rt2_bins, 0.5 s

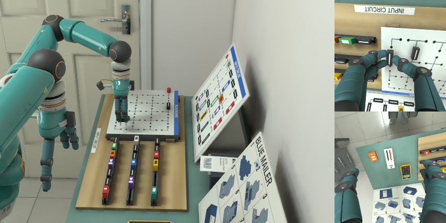R 372 -146 305, 0 0 -100, 0 100 0, 126, tips 0 -75 146, 12 74 147, -12 74 147. L 375 395 94, 2 -8 -100, -15 99 -8, 8, tips 0 11 144, 12 -13 146, -12 -13 146. Base. Camera 730 -906 931, -13 84 -52, 99 16 2

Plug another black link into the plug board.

0 128 128 128 128 128 128 0 128 128 128 128 128 128 128 128 128 128 128 104 127 128 128 255 128 128 128 128 128 128 128 128 128 128 128 128
